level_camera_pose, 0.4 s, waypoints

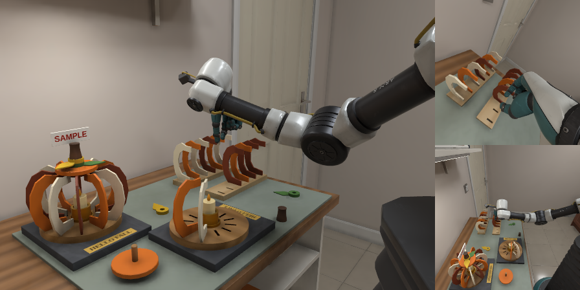R 10 232 983, -11 98 14, 49 -7 87, 6, tips 15 32 125, 15 62 125, 7 43 74, -10 40 66, -21 39 59. Base. Camera 422, 0 25 97, 100 -1 0
R503558496489598514549493587006t500500500i500500500m500500500r500500500l500500500 B500500500

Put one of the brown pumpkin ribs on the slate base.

R511559510492598518569493572006t500500499r500501500
